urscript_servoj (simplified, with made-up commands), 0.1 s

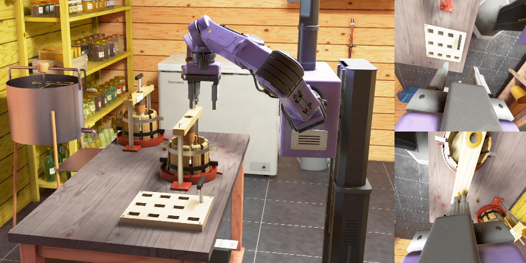R joints 119 58 80 116 -29 -120 -10, 430 -215 259, 0 0 -100, 95 30 0, 5. L joints 154 59 60 121 -9 -122 3, 361 219 341, 0 0 -100, -100 9 0, 56. Torso joints 699. Base. Camera 230 1738 712, 9 -95 -28, -100 -10 0
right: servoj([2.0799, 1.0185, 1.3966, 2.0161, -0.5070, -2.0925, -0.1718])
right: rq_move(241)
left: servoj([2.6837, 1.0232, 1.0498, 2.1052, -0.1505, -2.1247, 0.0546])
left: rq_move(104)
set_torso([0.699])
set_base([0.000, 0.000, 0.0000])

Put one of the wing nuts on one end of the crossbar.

right: servoj([2.0814, 1.0349, 1.3944, 2.0227, -0.5076, -2.0974, -0.1780])
right: rq_move(255)
set_base([0.000, 0.000, 0.0002])
